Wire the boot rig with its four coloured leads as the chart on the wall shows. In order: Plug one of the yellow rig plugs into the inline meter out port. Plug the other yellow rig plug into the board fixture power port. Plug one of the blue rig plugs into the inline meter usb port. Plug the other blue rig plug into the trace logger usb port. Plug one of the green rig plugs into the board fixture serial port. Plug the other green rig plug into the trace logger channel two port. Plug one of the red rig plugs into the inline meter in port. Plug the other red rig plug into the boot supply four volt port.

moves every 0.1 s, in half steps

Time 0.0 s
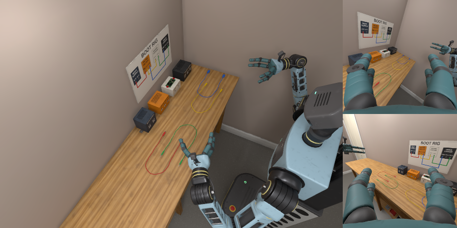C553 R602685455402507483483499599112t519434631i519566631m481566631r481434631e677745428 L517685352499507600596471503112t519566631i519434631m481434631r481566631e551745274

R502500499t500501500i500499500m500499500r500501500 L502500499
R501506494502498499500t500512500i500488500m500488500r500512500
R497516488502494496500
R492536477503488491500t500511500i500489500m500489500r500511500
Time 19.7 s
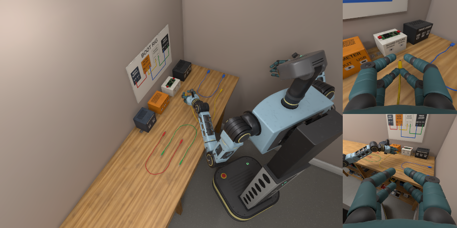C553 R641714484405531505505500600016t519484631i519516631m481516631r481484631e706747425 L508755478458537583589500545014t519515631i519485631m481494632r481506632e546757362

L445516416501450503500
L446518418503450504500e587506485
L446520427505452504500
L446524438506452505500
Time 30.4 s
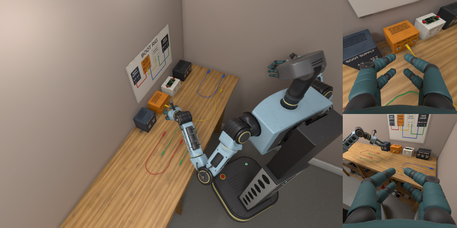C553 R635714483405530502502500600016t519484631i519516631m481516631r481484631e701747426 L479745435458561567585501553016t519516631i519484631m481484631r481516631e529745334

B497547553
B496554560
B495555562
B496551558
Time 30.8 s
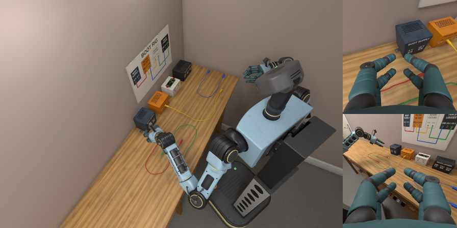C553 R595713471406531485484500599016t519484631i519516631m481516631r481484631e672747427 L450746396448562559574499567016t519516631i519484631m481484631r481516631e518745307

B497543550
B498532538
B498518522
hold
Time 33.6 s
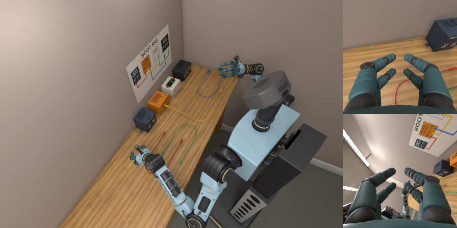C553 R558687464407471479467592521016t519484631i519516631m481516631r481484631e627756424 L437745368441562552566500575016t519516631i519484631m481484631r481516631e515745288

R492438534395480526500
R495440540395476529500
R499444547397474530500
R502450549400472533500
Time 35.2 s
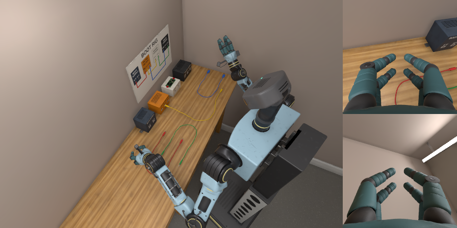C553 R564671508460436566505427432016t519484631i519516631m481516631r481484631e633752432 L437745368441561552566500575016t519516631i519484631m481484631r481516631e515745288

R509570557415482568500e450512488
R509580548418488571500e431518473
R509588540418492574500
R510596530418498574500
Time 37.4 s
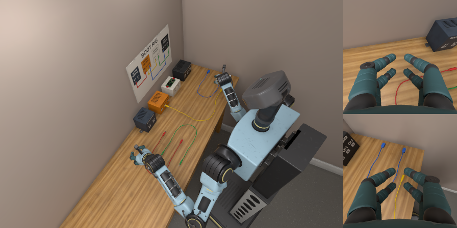C553 R569741497513571569598500481016t519484631i519516631m481516631r481484631e596754415 L437746368441562552566500575016t519516631i519484631m481484631r481516631e515745288

hold
R504500501
hold
hold
R504510501503504500500
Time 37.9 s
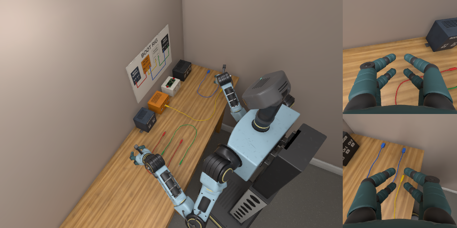C553 R569741497513571569598500481016t519484631i519516631m481516631r481484631e597754415 L437745368441562552566500575016t519516631i519484631m481484631r481516631e515745288

R503522503506508500500
R504544504510514499500
R506560506511520497500
R507572507514524497500
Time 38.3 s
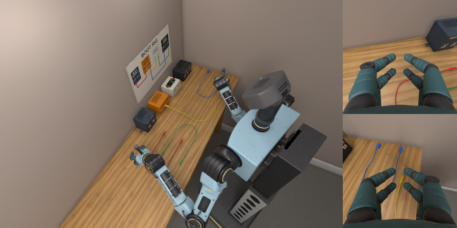C553 R570749498521566572596500472016t519484631i519516631m481516631r481484631e599755411 L437745368441562552566500575016t519516631i519484631m481484631r481516631e515745288

R506572508516524496500e523510483
R506560506513520496500
R504542504508514497500
R504524501
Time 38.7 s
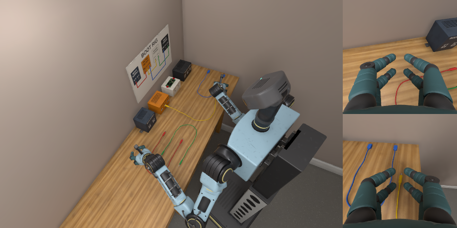C553 R571759499531560573592500461016t519484631i519516631m481516631r481484631e602757409 L437745368441562552566500575016t519516631i519484631m481484631r481516631e515745288

hold
R503502500501500501500
hold
hold
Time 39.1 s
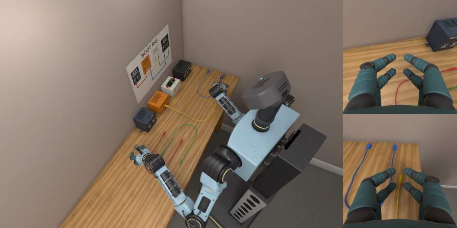C553 R571760499531560574592501460016t519484631i519516631m481516631r481484631e603757408 L437745368441562552566500575016t519516631i519484631m481484631r481516631e515745288

R500492494
R496484487
R491472475506502497500
R487462465511502494500
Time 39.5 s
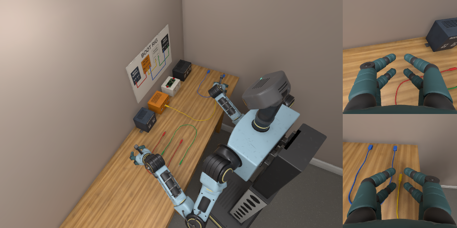C553 R569756497532558575592500460016t519484631i519516631m481516631r481484631e602756408 L437745368441562552566500575016t519516631i519484631m481484631r481516631e515745288

R483458458521500490500
R484458456530500487500
R486464460534500486500
R489470466534500486500
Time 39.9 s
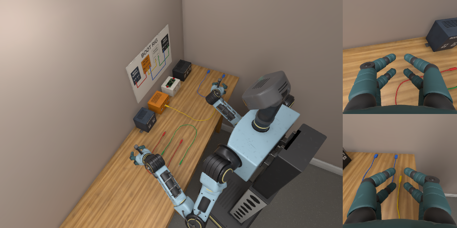C553 R566749489536542583592500460016t519484631i519516631m481516631r481484631e604757405 L437746368441562552566500575016t519516631i519484631m481484631r481516631e515745288

R491480475528500489500
R494488483521500490500
R499494490
hold
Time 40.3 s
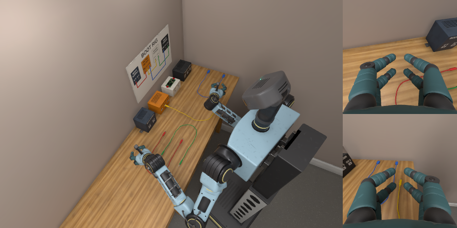C553 R565746486538530588592500460016t519484631i519516631m481516631r481484631e607758404 L437746368441562552566500575016t519516631i519484631m481484631r481516631e514745288

R503498500
hold
hold
B500502504
B499507517
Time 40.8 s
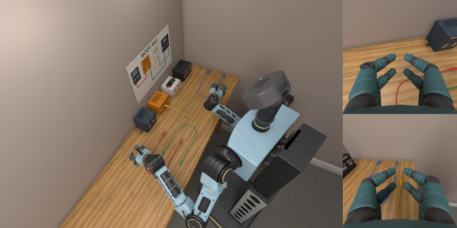C553 R563746486537530588592500461016t519484631i519516631m481516631r481484631e606758404 L436745366440562551565500576016t519516631i519484631m481484631r481516631e515745287

B497514534
B496520549
B495525559
B495526563
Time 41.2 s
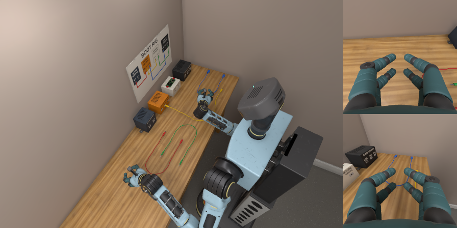C553 R537746472523530593597500476016t519484631i519516631m481516631r481484631e595758399 L431745334433562542553500585016t519516631i519484631m481484631r481516631e520745270

B495525559
B496521550
B497515536
B498507519
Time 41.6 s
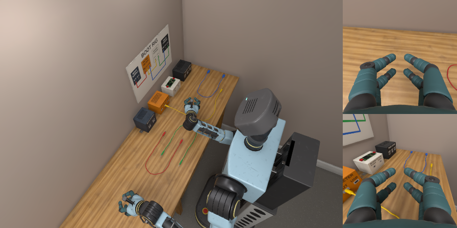C553 R517746456510529595599500490016t519484631i519516631m481516631r481484631e582758391 L430746304428561532541499591016t519516631i519484631m481484631r481516631e528745253

hold
hold
hold
hold
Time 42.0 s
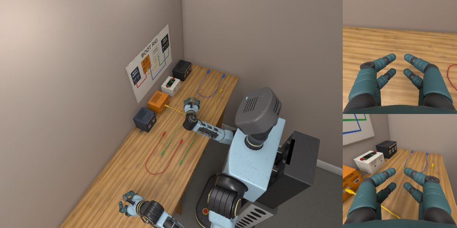C553 R517746457510530595599500490016t519484631i519516631m481516631r481484631e582758391 L430745305428562532540500591016t519516631i519484631m481484631r481516631e528745252

hold
hold
hold
R505500504
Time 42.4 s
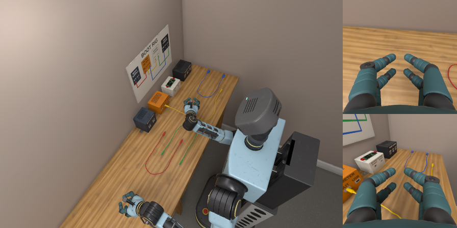C553 R517746457510530595599500490016t519484631i519516631m481516631r481484631e581758391 L430746305428562532540500592016t519516631i519484631m481484631r481516631e528745252

R515500510496502502500
R529500521492504502500
R553500540486506503500
R574502558481508503500
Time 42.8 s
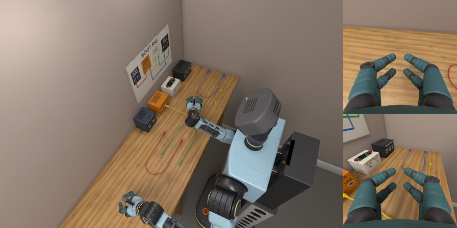C553 R523746461512535593599501487016t519484631i519516631m481516631r481484631e583758391 L430746305428562532540500591016t519516631i519484631m481484631r481516631e528745252

R589504571478510505500
R595504577476510506500e522504516
R597504578474512507500e516502521
R598504579473512505500e509502525
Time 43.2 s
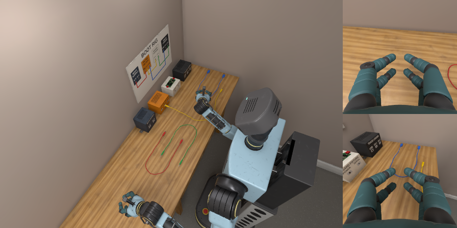C553 R539748475516549585598502481016t519484631i519516631m481516631r481484631e587759393 L430745305428561532540500591016t519516631i519484631m481484631r481516631e528745252

R597504578475512504500e502500529
R596506576478514505500e497500533
R593510573480516504500e495498537
R589514571481518503500e492498540
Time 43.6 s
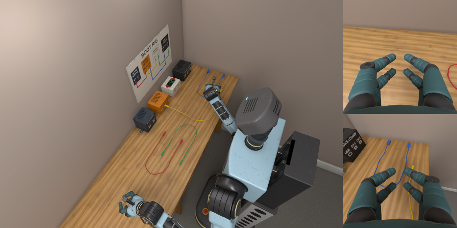C553 R556749488521561576596501472016t519484631i519516631m481516631r481484631e587759399 L430745305428561532540500591016t519516631i519484631m481484631r481516631e528745252

R581522564486522503500e495496537
R570530556492526502500e496498531
R553538544501530497500
R536542531507530496500
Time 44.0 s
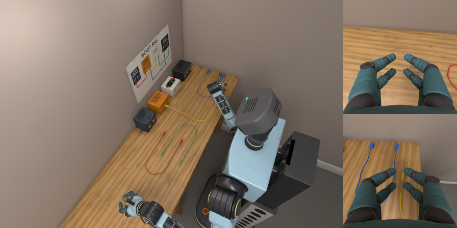C553 R568755498533564569591500458016t519484631i519516631m481516631r481484631e586758404 L430745305428561532540500591016t519516631i519484631m481484631r481516631e528745252

R521538518509526495500
R511528508509520495500
R504516503
hold
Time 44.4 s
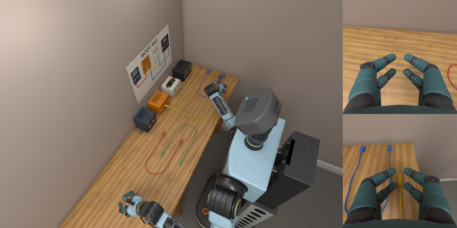C553 R570760499542560568585500448016t519484631i519516631m481516631r481484631e586758404 L430745305428562532540500592016t519516631i519484631m481484631r481516631e528745252

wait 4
R502500499
hold
hold
R502504499505500497500
R503510501511500494500
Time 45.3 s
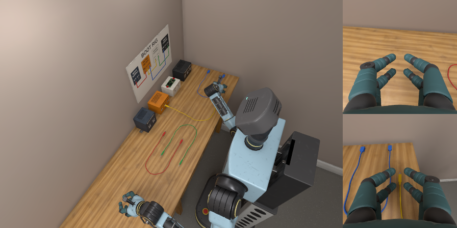C553 R570760499542559569585500448016t519484631i519516631m481516631r481484631e586758404 L430745305428562532540500592016t519516631i519484631m481484631r481516631e528745252

R504520503517500489500
R505526504524502485500
R507530505529502482500
R505532506531500481500
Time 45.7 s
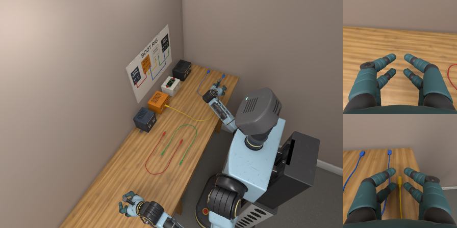C553 R571765500548544576585500447016t519484631i519516631m481516631r481484631e590759401 L430745305428562532540500592016t519516631i519484631m481484631r481516631e528745252

R505536506531500481500
R505536504527498483500
R505534504521498489500
R506530503514500493500
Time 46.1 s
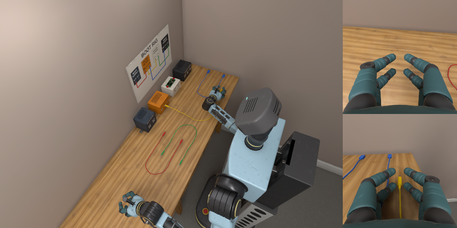C553 R571770502551526582585500447016t519484631i519516631m481516631r481484631e594759400 L430745305428562532540500592016t519516631i519484631m481484631r481516631e528745252

R504522503
R503514501
hold
hold
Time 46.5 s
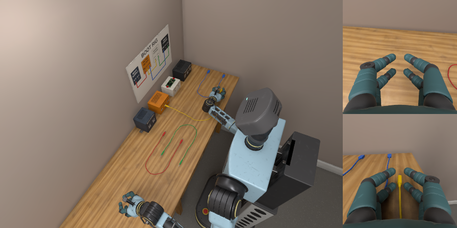C553 R571772502551524582585500447016t519484631i519516631m481516631r481484631e595759400 L430746305428561532540500592016t519516631i519484631m481484631r481516631e528745252

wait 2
Rt500505500i500495500m500495500r500505500
R503502501
Rt500505500i500495500r500505500
Rt500505500i500495500m500494500r500506500
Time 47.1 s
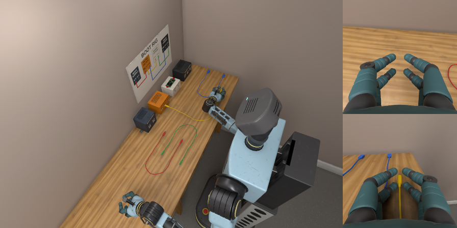C553 R571772502551524582585500447007t519488631i519512631m481514632r481487631e595759400 L430746305428561532540500592016t519516631i519484631m481484631r481516631e528745252

Rt500505500i500495500m500493499r500506500
Rt500505500i500495500m500493499r500506500
Rt500505500i500495500m500493499r500506500
Rt500505500i500495500m500493499r500506499
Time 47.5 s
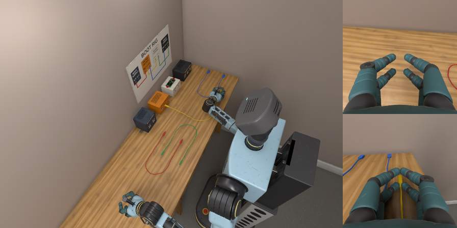C553 R571772502551524582585500447000t519494631i519507632m481510632r481492632e595759400 L430745305428561532540500592016t519516631i519484631m481484631r481516631e528745252

Rt500506500i500494500m500493499r500502499
Ri500493499m500494499
Rt500507497i500488495m500488495r500512495
Rt500509495i500486493m500487494r500515494
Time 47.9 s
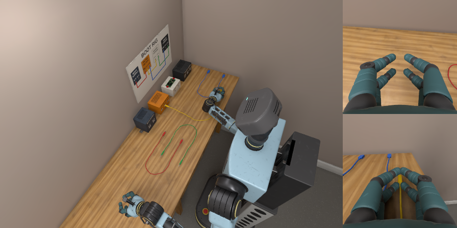C553 R572772502551524582585500447000t519495633i519507633m481508632r481492632e595759400 L430745305428561532540500592016t519516631i519484631m481484631r481516631e528745252

hold
Ri500486493m500487494r500514494
Rt500510496i500485493m500486494r500515494
Rt500498498i500502499m500485493r500516493
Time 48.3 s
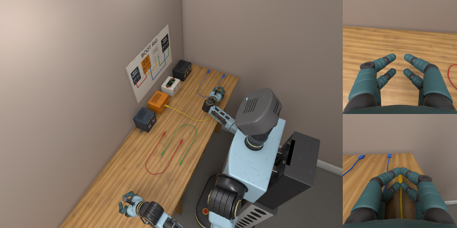C553 R571772502551524582585500447000t519496632i519507633m481508632r481494632e595759400 L430745305428561532540500592016t519516631i519484631m481484631r481516631e528745252

Rt500492499i500505500
Rr500515493
Rt500492500i500505499
Ri500505499
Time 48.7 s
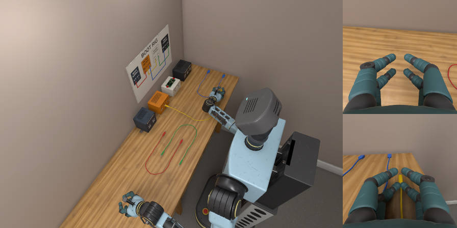C553 R571772502551524582585500447007t519488631i519511632m481508632r481494632e595759400 L430745305428561532540500592016t519516631i519484631m481484631r481516631e528745252

Rt500497500i500505499
Ri500503499
hold
hold
hold
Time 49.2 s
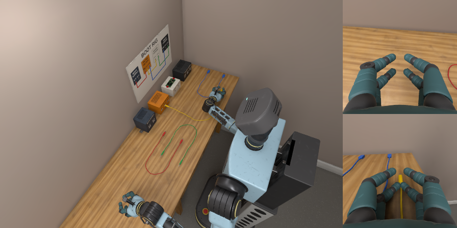C553 R571772502551524582585500447014t519485631i519515631m481508632r481494632e595759400 L430745305428561532540500592016t519516631i519484631m481484631r481516631e528745252

R503492501
R500480500e506498503
R493460499498494501500
R485448497498486501500
